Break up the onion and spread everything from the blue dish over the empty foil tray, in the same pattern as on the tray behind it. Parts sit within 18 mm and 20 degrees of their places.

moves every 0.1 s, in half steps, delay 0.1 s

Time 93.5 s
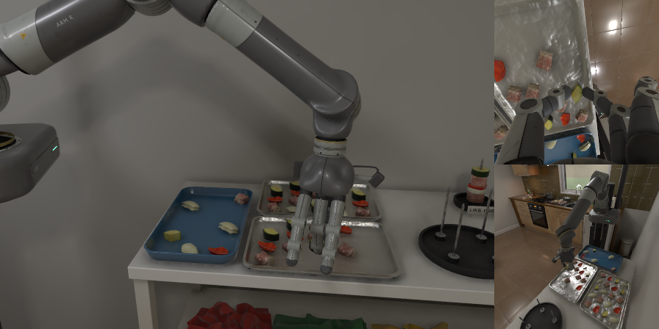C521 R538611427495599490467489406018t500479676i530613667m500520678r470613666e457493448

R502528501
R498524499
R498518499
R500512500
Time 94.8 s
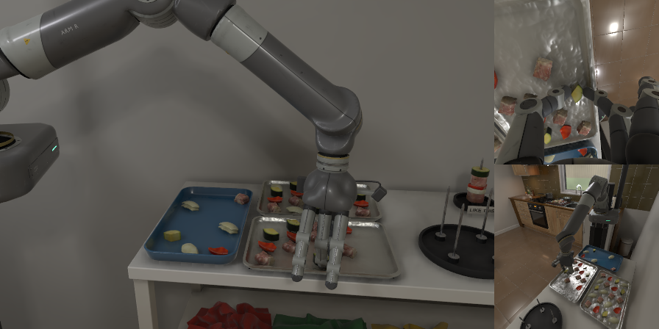C521 R539617427496599490467490406022t500477676i530613667m500522679r470613666e459496448

Ri500504497r500505497
R500498500t500497500i500508494r500508494
R500488500i500509493r500509494
R500476500i500507494r500507495
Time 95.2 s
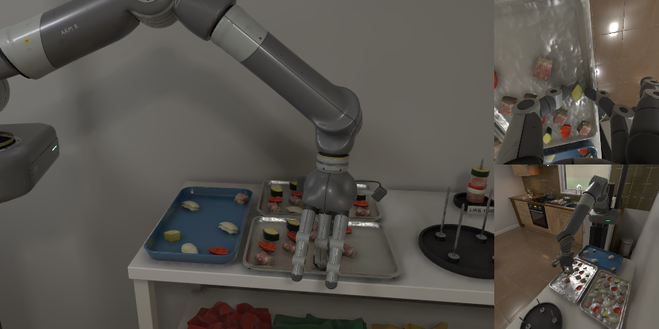C521 R539617427496599490467490406028t500474676i530616664m500524679r470617663e459496448

R499468502t500500499i500505496
R495466501500498500500r500502498
R478472506e480464498
R454480512500496500500
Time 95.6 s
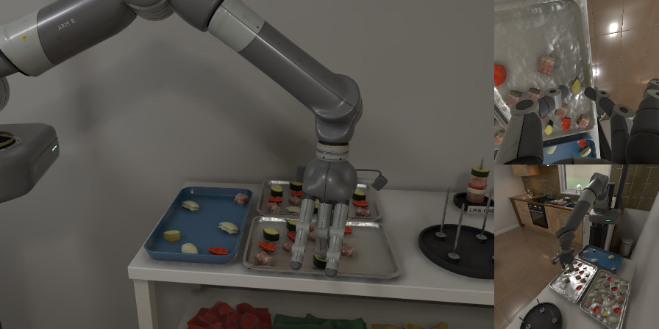C521 R538610428497599490467490406028t500473676i530623658m500525679r470622659e455490448

R417486524501492498500i500501499r500504496
R389488535503490499500r500504496
R375490541502490501500
R371496539502490501500r500504496
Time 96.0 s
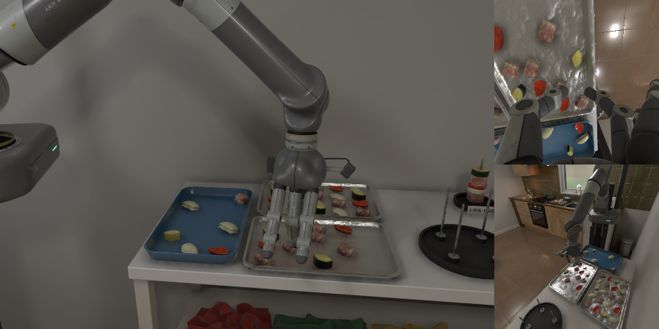C521 R518607434498600492473491404028t500473675i530625657m500525679r470622660e443472451

R372500537502490501500r500503497
R371500539503490502500
R370502540503488502500
R371506539502488501500
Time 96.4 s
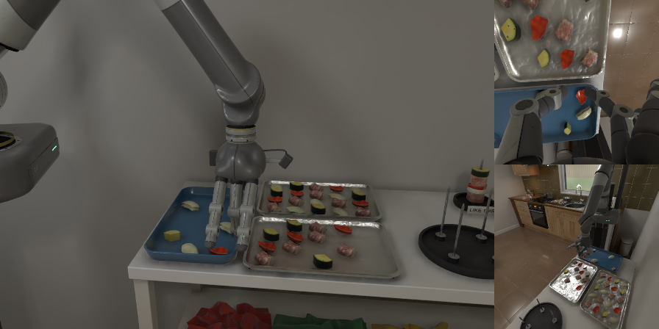C521 R490607443500600493481493402028t500473675i530625657m500525679r470621660e427459453

R371510539501490503500r500503497
R375512536501490503500
R403512527502492501500
R442512517502494501500r500503497
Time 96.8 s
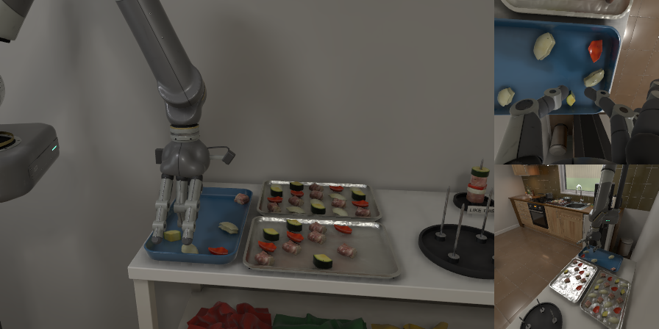C521 R462609452500600494489494401028t500473675i530625657m500525679r470620661e415452456

R474510508
R494504503501500503500r500503497
Rr500503497
Rr500503497
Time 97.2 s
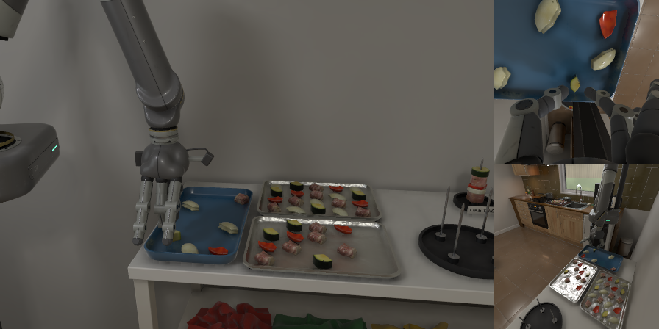C521 R457611453500600495491495401028t500473675i530625657m500525679r470618662e415452456

R501500498r500503497
R501512498500502500500r500503497
R501524498500504500500
R501528498r500505496
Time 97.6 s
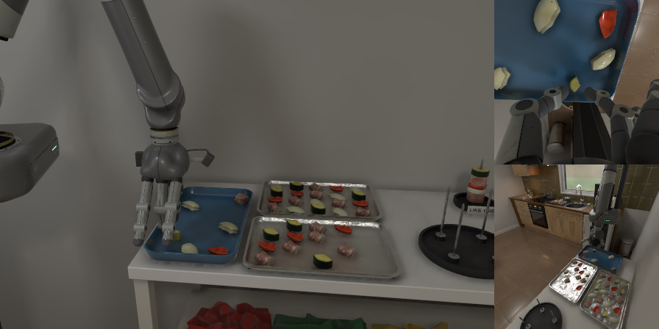C521 R457613453499600495490495401028t500473675i530625657m500525679r470616665e418454457

R500526500r500506495
R500520500
R500514500r500505496
R500508500r500505496
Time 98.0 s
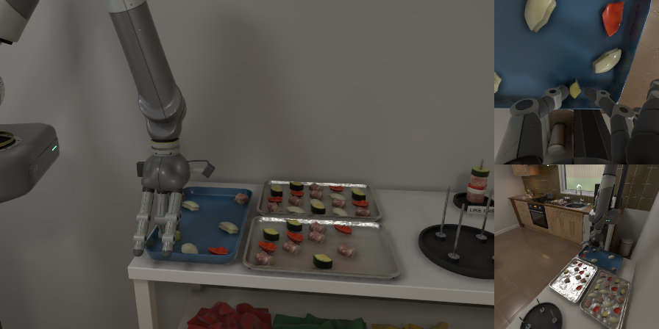C521 R457618453499600495489495401028t500473675i530625657m500525679r470619662e422457457

Rr500505496
Rr500503497
hold
Rt500502500m500495499
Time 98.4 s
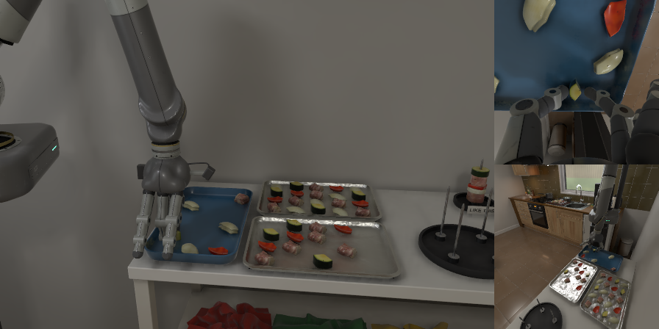C521 R457618453499600495489495401028t500473675i530625657m500525679r470623658e422457457

Rt500504500m500494499
Rm500494499
Rt500504500m500495500
Rt500504500m500495500
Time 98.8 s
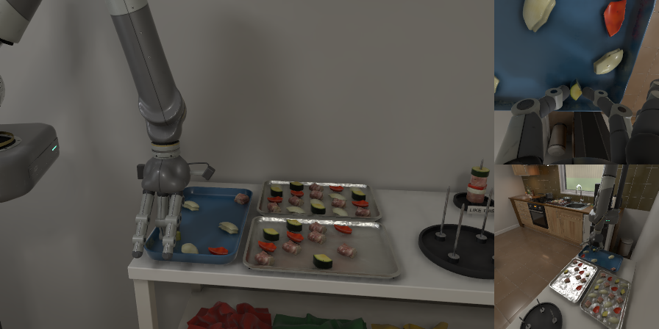C521 R457618453499600495489495401020t500476676i530625657m500519678r470624657e422457457

Rt500501500i500498501m500497499r500499501
Ri500495504r500495504
Rt500501499i500493506r500493506
Rt500503499m500496499r500492506
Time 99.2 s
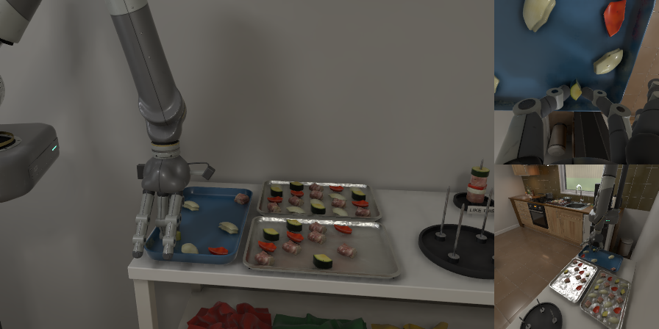C521 R457618453499600495489495401019t500476676i530621660m500518678r470620660e422457457

Ri500494505r500494505
hold
R500498500
R500490500i500498502r500498501
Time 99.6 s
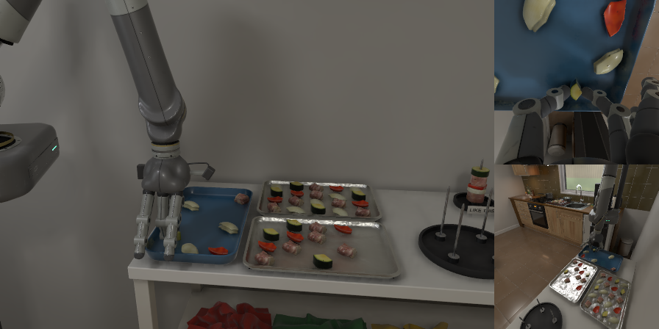C521 R457618453499600495489495401018t500477676i530615665m500518678r470615665e422457457

R500480500
R500468500e474480485
R503462499500498500500i500503497e468478484
R522470499500486500500
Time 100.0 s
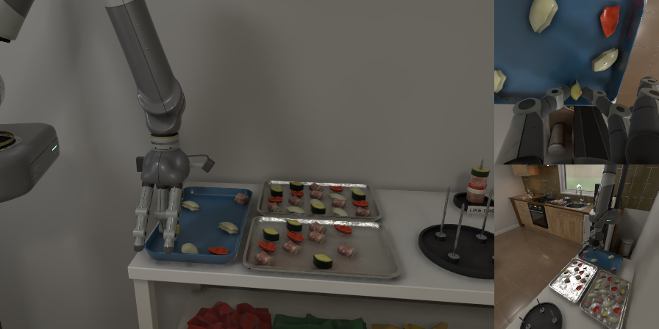C521 R457612453500600495490495401018t500477676i530614666m500518678r470613666e417453455

R545482498499468502500
R581488496499444502500
R612490493497422501500
R627490492498412499500
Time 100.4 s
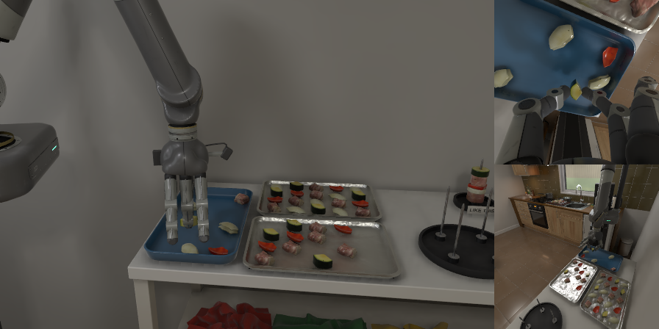C521 R474608452501600494530494405018t500477676i530612667m500518678r470613666e422455452

R629492493498410499500
R628496491499410497500
R627498492499410497500
R627498492500412496500
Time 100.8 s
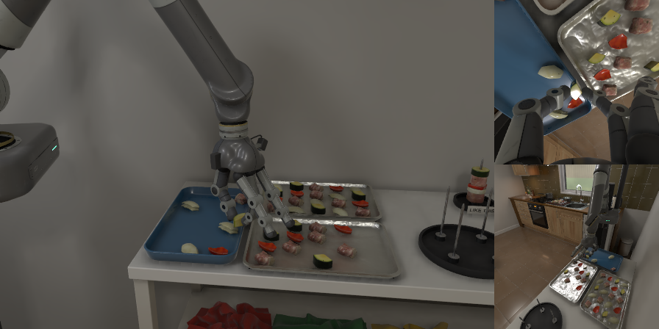C521 R503607450506600495584493447018t500477676i530612667m500518678r470613666e435464443

R624498493500414496500
R618500492500416496500e557560438
R615502493502420497500e556568435
R612502491502424497500
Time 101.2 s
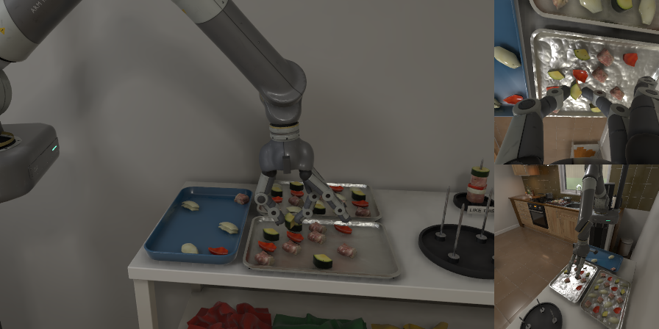C521 R529607448509600501599491508018t500477676i530612667m500518678r470613666e448477430

R608504493502426497500
R601504496502428497500
R588504496502438497500
R573504494500450496500
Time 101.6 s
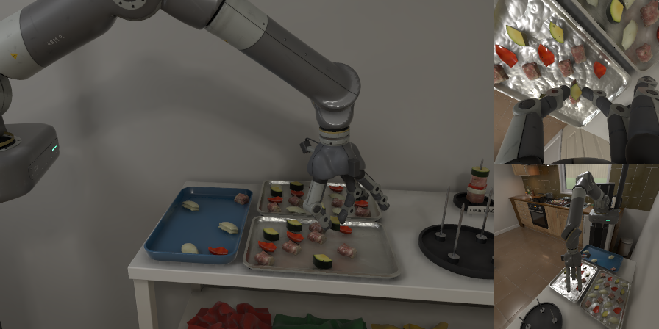C521 R551608447507600507581490557018t500477676i530612667m500518678r470613666e459496424

R565504496500454496500
R564506498502456497500
R558510496502462497500
R546512497501470498500
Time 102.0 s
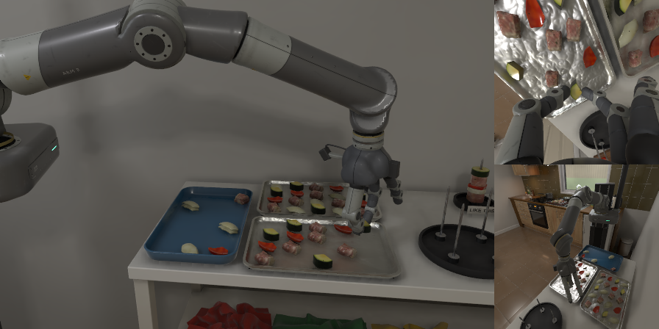C521 R565610446506599510558488581018t500477676i530612667m500518678r470613666e466515427

R525518501501484498500
R509526501
R501526498
R501522498499500497500
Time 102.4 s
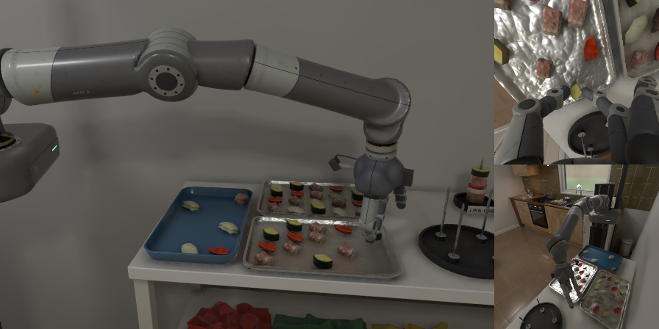C521 R568615446506599511552488585018t500477676i530612667m500518678r470613666e468525430

R502518501
R500512500
hold
hold
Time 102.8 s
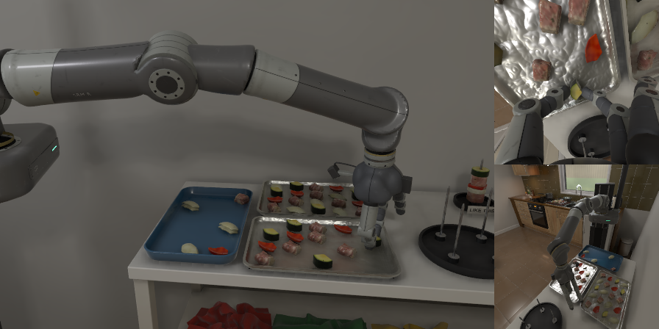C521 R568618446507599511552487585018t500477676i530612667m500518678r470613666e468526430

R500500500
hold
Rt500502500i500505497
R500498500t500501500i500502499m500499500
Rt500499500i500499500m500501500
R500498500t500498500m500502500
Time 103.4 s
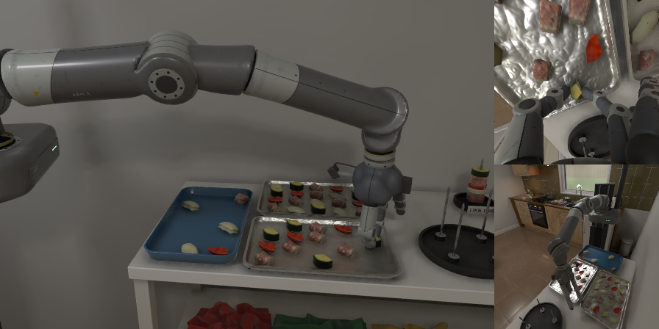C521 R568617446507599511552487585019t500476676i530614666m500519678r470613666e468526430

Rt500496500i500497502m500504500
Ri500497502m500503500
Rt500499500i500502499m500504500r500504497
R500498500i500509494r500507495
